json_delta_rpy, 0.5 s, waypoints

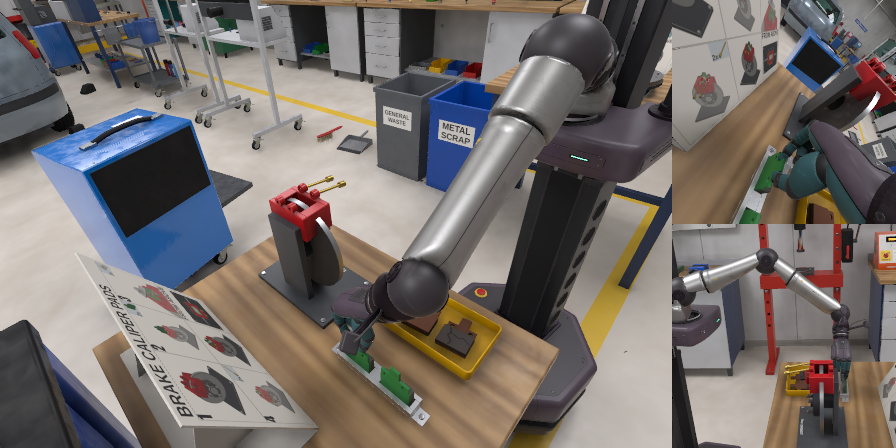R 692 28 883, 0 0 -100, 15 -99 0, 7, tips 15 30 124, 16 60 125, 6 44 73, -10 40 65, -21 39 59. Base. Camera 905 360 1450, -42 -68 -61, -81 58 -10

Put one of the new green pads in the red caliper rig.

{"arm": {"position": {"x": -4.6, "y": -7.4, "z": 69.8}, "rotation": {"roll": -0.1, "pitch": 0.3, "yaw": -0.3}, "grip": 0.00, "thumb": {"thumb_x": 1.9, "thumb_y": 18.9, "thumb_z": -5.6}, "index": {"index_x": 3.1, "index_y": -15.6, "index_z": -6.1}, "middle": {"middle_x": 0.0, "middle_y": 0.1, "middle_z": -5.1}, "ring": {"ring_x": 0.0, "ring_y": 0.0, "ring_z": -5.1}, "little": {"little_x": 0.4, "little_y": 0.5, "little_z": -3.5}}, "base": {"forward": -0.2, "left": 0.0, "turn_left": 0.0}}
